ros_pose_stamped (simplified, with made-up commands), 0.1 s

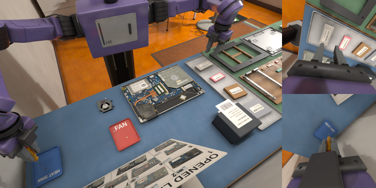R 610 -391 948, 14 -15 -98, 89 -41 19, 16. L 350 429 922, 0 0 -100, 93 37 0, 34. Base. Camera 846 -97 1390, -60 16 -78, 31 95 -4
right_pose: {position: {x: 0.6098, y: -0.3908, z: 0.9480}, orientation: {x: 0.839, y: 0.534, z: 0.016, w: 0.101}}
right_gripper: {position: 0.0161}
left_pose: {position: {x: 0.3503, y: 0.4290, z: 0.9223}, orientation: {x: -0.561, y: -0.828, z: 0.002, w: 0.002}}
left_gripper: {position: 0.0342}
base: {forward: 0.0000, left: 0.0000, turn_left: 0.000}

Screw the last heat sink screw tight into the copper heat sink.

right_pose: {position: {x: 0.5805, y: -0.3280, z: 0.9600}, orientation: {x: 0.641, y: 0.763, z: -0.015, w: 0.082}}
right_gripper: {position: 0.0004}
left_pose: {position: {x: 0.3503, y: 0.4293, z: 0.9222}, orientation: {x: -0.561, y: -0.828, z: 0.002, w: 0.002}}
